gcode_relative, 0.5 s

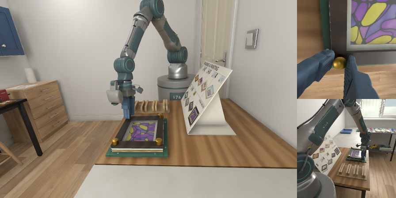R 562 -296 51, 13 -4 -99, 95 -28 14, 24. Base. Camera 1190 -93 352, -94 -13 -32, -11 99 -8

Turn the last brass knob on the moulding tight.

G91 G1 X-1.7 Y-3.5 Z-0.9 A0.0 B-0.4 C-17.7 S0.1
